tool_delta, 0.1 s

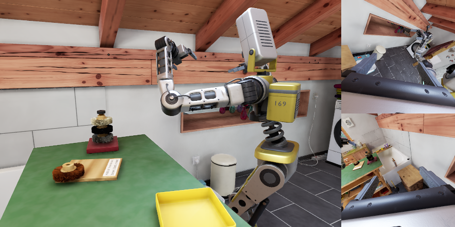R 430 8 1521, -94 35 -5, -3 5 100, 110. L 75 -36 1159, 52 35 78, 83 -43 -36, 110. Base. Camera 374, 0 20 98, 100 0 0

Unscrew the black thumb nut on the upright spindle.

R500500501500500500500 L500500499500500500500 B554503570
